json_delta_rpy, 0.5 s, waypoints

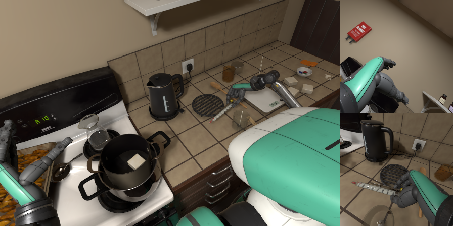R 513 -296 97, -5 48 -87, 99 11 0, 11, tips 15 27 124, 16 62 126, 6 44 64, -10 41 57, -22 40 52. L 371 416 497, 75 -64 17, -53 -73 -43, 96, tips 15 12 123, 21 -106 124, 4 -106 125, -13 -107 122, -28 -104 102. Camera -6 273 794, 65 -28 -71, -49 -87 -10

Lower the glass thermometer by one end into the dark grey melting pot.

{"right": {"position": {"x": 2.9, "y": 43.4, "z": 121.6}, "rotation": {"roll": -0.9, "pitch": -2.2, "yaw": 2.4}, "grip": 0.00, "thumb": {"thumb_x": 4.2, "thumb_y": 27.8, "thumb_z": -10.0}, "index": {"index_x": 4.1, "index_y": -26.2, "index_z": -11.2}, "middle": {"middle_x": 0.0, "middle_y": 1.0, "middle_z": -2.0}, "ring": {"ring_x": 0.0, "ring_y": 2.1, "ring_z": -1.2}, "little": {"little_x": -0.1, "little_y": 1.2, "little_z": -1.2}}, "left": {"position": {"x": 0.3, "y": 0.1, "z": 0.1}}}
